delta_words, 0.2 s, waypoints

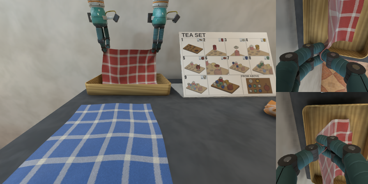R 85 -19 495, -1 97 23, 1 23 -97, 0, tips 0 -3 144, 12 -1 147, -12 5 147. L -161 -22 497, 0 97 23, 1 23 -97, 0, tips 0 5 146, 12 -4 148, -12 -3 147. Base. Head 0 23. Camera 975, 0 39 92, 100 0 0

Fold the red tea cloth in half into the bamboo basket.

R down 11 away 10 tipaway 2t500509496i500492495m500490495 L down 12 away 10 tipaway 2t500488494i500511495m500510495 B500500500 E500500
